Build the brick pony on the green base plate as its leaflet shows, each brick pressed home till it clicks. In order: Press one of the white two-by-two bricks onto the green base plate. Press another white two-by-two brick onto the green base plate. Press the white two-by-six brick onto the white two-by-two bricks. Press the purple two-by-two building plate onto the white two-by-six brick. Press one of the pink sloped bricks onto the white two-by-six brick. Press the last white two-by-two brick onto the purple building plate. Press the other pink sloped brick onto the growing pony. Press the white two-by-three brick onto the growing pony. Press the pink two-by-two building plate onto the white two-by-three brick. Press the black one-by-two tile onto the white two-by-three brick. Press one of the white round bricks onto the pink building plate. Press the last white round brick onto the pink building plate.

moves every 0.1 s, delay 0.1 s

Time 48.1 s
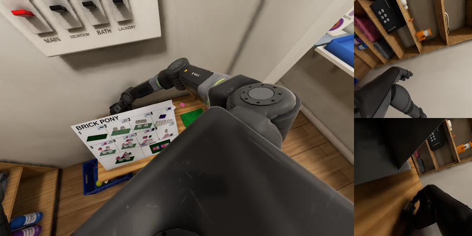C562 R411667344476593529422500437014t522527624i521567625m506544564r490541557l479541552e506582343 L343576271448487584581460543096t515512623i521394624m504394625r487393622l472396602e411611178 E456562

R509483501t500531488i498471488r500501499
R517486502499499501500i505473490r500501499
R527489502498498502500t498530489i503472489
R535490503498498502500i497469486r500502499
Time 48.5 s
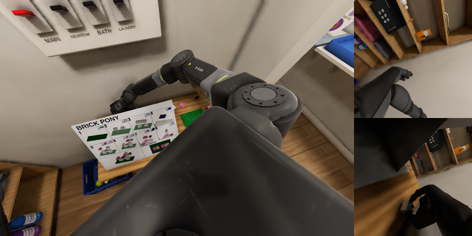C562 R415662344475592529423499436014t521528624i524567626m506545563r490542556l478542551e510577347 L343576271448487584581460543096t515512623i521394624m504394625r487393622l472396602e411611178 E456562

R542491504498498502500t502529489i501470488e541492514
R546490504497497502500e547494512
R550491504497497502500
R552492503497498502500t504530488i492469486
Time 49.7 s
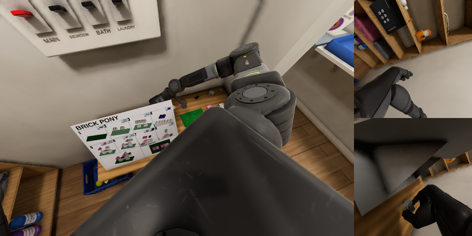C562 R470656347468592520426489434012t527529624i515567625m506545563r490543556l478542551e565571350 L342576271448487584581460543096t515512623i521394624m504394625r487393622l472396602e410611178 E456562

hold
hold
hold
Rt495528489i505471488
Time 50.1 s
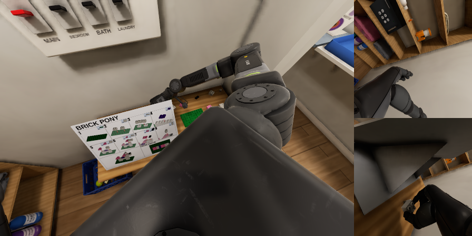C562 R470656346468593520426489434013t523529624i515568625m506545563r490543556l478542551e566571349 L343576271448487584581460543096t515512623i521394624m504394625r487393622l472396602e410611178 E456562

hold
R499499499
hold
hold
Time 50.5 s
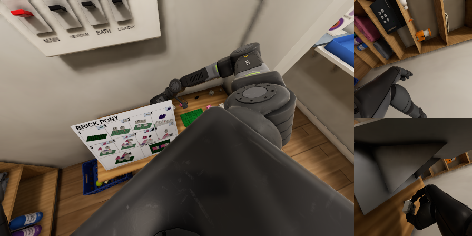C562 R470656346468593520426489434013t516528624i519568626m506545563r490543556l478542551e566571349 L342576271448487584581460543096t515512623i521394624m504394625r487393622l472396602e410611178 E456562

Rt506528489i500470487
hold
Rt508528489i499470487
Re505509495
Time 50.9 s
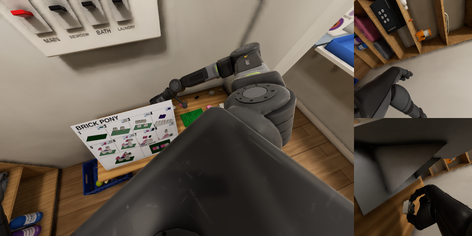C562 R470656346468593520426489434012t513529624i525567625m506545563r490543556l478542551e566571349 L343576271448487584581460543096t515512623i521394624m504394625r487393622l472396602e410611178 E456562

Rt510529489i497470487e508515491
Ri503471489e509517490
Re508517489
Rt500530489i505472489e507518489
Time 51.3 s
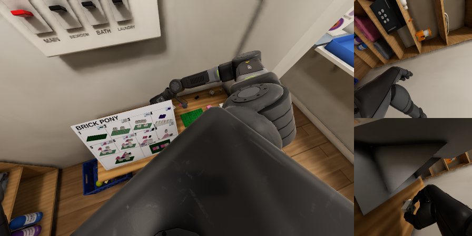C562 R470656346468593520426489434014t521527624i515567625m506545563r490543556l478542551e568576346 L342576271448487584581460543096t515512623i521394624m504394625r487393622l472396602e410611178 E456562

Re507518488
Rt500529489i497469487e506520487
Rt507529489i491469486e505520485
Rt512528489i491469485e504521484
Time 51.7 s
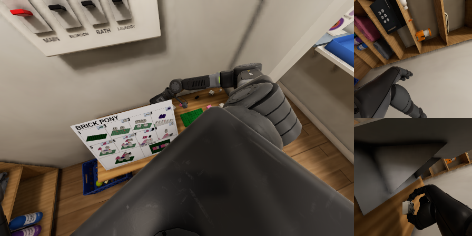C562 R470656346468593520426489434011t512530623i530566625m506545563r490543556l478542551e571584341 L343576271448487584581460543096t515512623i521394624m504394625r487393622l472396602e410610178 E456562

Rt513529489i500470487e503523483
Rt505530488i504472489e502525481
Rt499530488i505474490e500525479
Rt495529489e498526478
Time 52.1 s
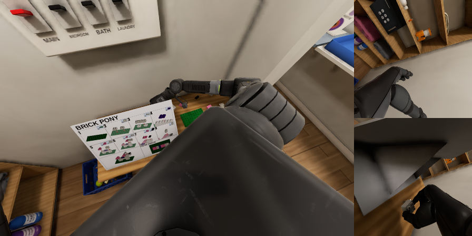C562 R470656346468593520426489434013t526528624i515566625m506545563r490543556l478542551e572593334 L343576271448487584581460543096t515512623i521394624m504394625r487393622l472396602e410610178 E456562

Re496527476
Rt494528489i504472489e493528474
R499499500e489528472
Re486527471
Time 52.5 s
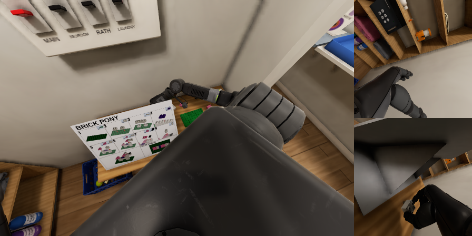C562 R470656346468593520426488434013t522528624i515568625m506545563r490543556l478542551e571605324 L343576271448487584581460543096t515512623i521394624m504394625r487393622l472396602e410611178 E456562

Re483526471
Re480525471
Re479523472
R500499500e485514482
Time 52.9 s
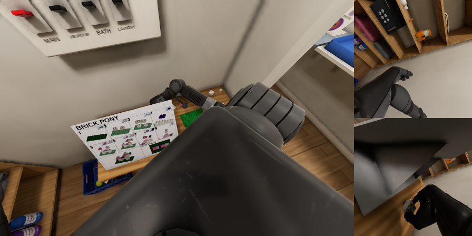C562 R470656346468593520426488434013t520528624i515567625m506545563r490543556l478542551e564616312 L342576271448487584581460543096t515512623i521394624m504394625r487393622l472396602e410611178 E456562

Rt498529489
hold
hold
R509500499501503499500
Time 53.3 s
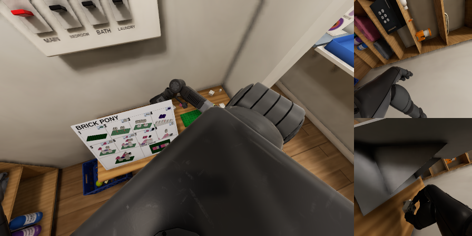C562 R470656346468593520426489434014t519528624i515568625m506545563r490543556l478542551e560619307 L343576271448487584581460543096t515512623i521394624m504394625r487393622l472396602e410610178 E456562

R520501498501506499500
R534502496502509499500t499529489i505470488
R544502494502511498500
R550503493502512497500e539491466
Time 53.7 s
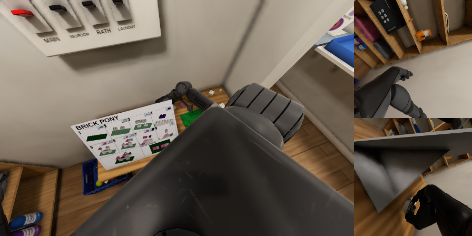C562 R480656345472593525420491441013t516528624i520568625m506545563r490543556l478542551e567619303 L343576271448487584581460543096t515512623i521394624m504394625r487393622l472396602e410610178 E456562

R551504494502512497500e536489464
R549505494502511498500t510527490e534487465
R550506494502510497500t513527490i496471487e532485466
R549506494502508497500t515528490e527484466
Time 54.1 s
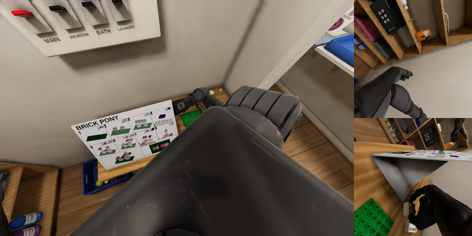C562 R501658343480593532411496455011t509529623i524566625m506545563r490543556l478542551e583614288 L342576271448486584581460543096t515512623i521394624m504394625r487393622l472396602e410610178 E456562

R547506494501508497500
R537505495501506498500t507530488i505473489
R526504497501504498500t500531488
R513502499
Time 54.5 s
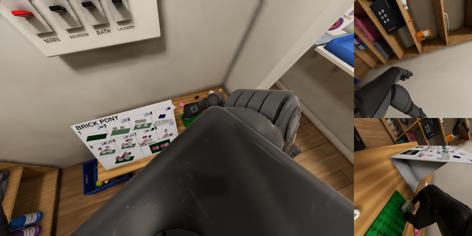C562 R519661341486592535407499464014t523527624i515566625m506545563r490543556l478542551e592607276 L342576271448486584581460543096t515512623i521394624m504394625r487393622l472396602e410611178 E456562

R504500500500501499500t497530489
hold
hold
R499500500
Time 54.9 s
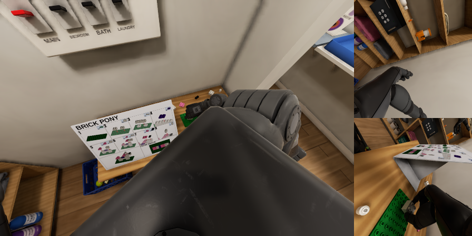C562 R522661340487593536406500466014t520527624i515567625m506545563r490543556l478542551e594606273 L342576271448486584581460543096t515512623i521394624m504394625r487393622l472396602e410611178 E456562

Rt498529489i505471489
R498500501
R498501501
Rt503529489i497470487
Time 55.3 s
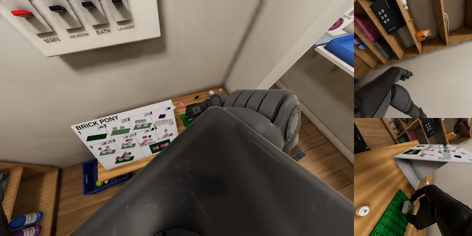C562 R521661340487593536406500466013t513528624i524567626m506545563r490543556l478542551e594606273 L342576271448486584581460543096t515512623i521394624m504394625r487393622l472396602e410611178 E456562

Rt509528490
Rt513528490i495471487
hold
R499499501499503501500t513529489
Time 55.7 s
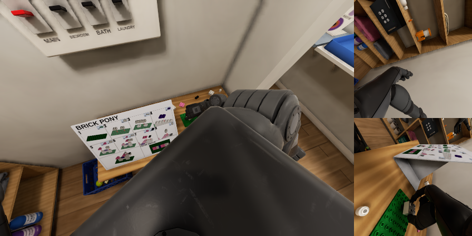C562 R521661340487593536406500466013t511528624i522567626m506545563r490543556l478542551e594606273 L342576271448486584581460543096t515512623i521394624m504394625r487393622l472396602e410611178 E456562

R500498501497507503500t508530488i501471488
R500498502496514506500
R501499502495520509500t500531488
R501499501496521510500t505531488i491470486
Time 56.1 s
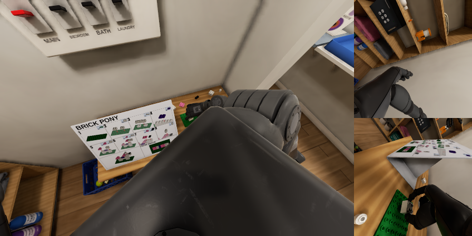C562 R522661340487593534403495476013t519527624i530565625m506545563r490543556l478542551e592607270 L342576271448486584581460543096t515512623i521394624m504394625r487393622l472396602e410611178 E456562

R501499501497517508500t511530488i488470485
R500499501498510505500t515529488
R499500501499505502500i502472488
Rt501531488i505475490
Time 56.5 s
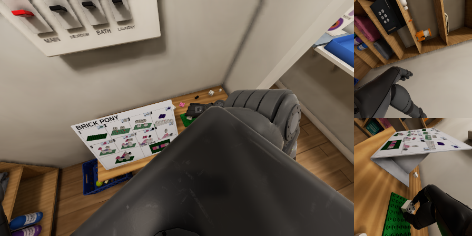C562 R522661341484593533402482501013t526527624i515565625m506545563r490543556l478542551e588609261 L342576271448486584581460543096t515512623i521394624m504394625r487393622l472396602e410611178 E456562

Rt494530489
hold
R500500501498499501500t493529490i502472489
R500502502494498502500e500502510
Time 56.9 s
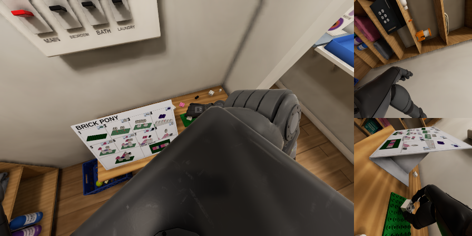C562 R522661341484593533402482502013t524528624i519568625m506545563r490543556l478542551e588609260 L342576271448486584581460543096t515512623i521394624m504394625r487393622l472396602e410611178 E456562

R501503504492497502500
R501504505491497502500
R501504504491497503500
R500504503491497503500
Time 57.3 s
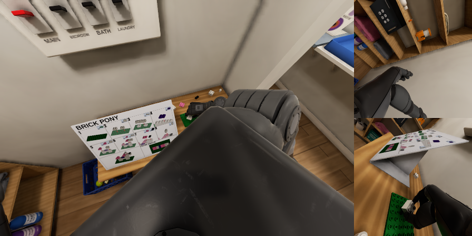C562 R522662342480596521402479500013t522528624i515567625m506545563r490543556l478542551e589610266 L342576271448486584581460543096t515512623i521394624m504394625r487393622l472396602e410611178 E456562

R500503503493498502500t497529489
R500503502
R500504501
R499504500
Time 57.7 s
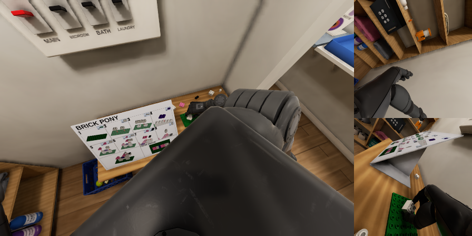C562 R522664342477596513403476499013t520528624i515568625m506545563r490543556l478542551e589610271 L342576271448486584581460543096t515512623i521394624m504394625r487393622l472396602e410611178 E456562

R499503500
R499504500
R499505501t500528489i506470488
R499506501
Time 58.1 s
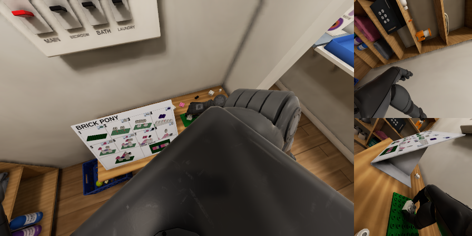C562 R522665342477596514403477499013t518528624i515568625m506545563r490543556l478542551e589610271 L342576271448486584581460543096t515512623i521394624m504394625r487393622l472396602e410611178 E456562

R500507501
R500508501
R500509501t499527490
R501510501
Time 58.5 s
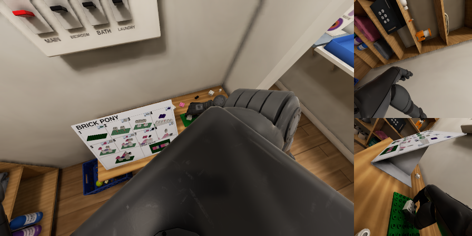C562 R522666342477596514403476499013t518529624i514569625m506545563r490543556l478542551e588611272 L342576271448486584581460543096t515512623i521394624m504394625r487393622l472396602e410611179 E456562

R501511501
R502512501t499525491
R502511502
Rt502526490i506468488
